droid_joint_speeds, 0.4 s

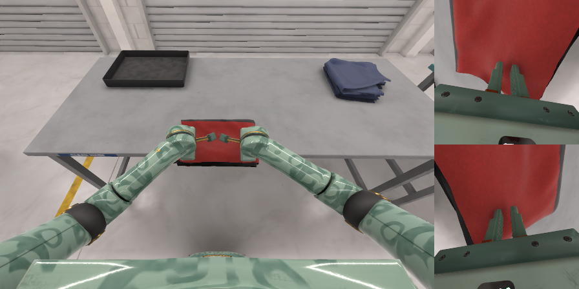R joints 38 21 -56 97 40 -95 -6, 522 -104 824, 54 0 -84, 84 0 54, 16. L joints 32 15 -46 95 34 -95 -15, 528 98 824, 54 -1 -84, -84 1 -54, 15. Torso joints 350. Base. Head 0 54. Camera 133 0 1376, 58 0 -81, 0 -100 0

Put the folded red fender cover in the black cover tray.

[-0.04, 0.08, 0.09, 0.43, 0.04, -0.33, 0.16, 0.54, -0.09, 0.04, 0.08, 0.48, 0.02, -0.37, 0.15, 0.55, 0.002, 0.000, 0.000, 0.000, 0.00, 0.00]
